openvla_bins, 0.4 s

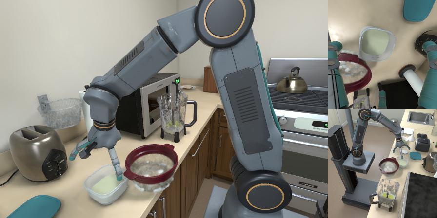R -203 165 572, -20 80 57, -66 -54 52, 142, tips 0 -97 137, 84 49 137, -84 49 137. Camera 511, -4 -93 -35

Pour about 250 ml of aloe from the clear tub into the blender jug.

done
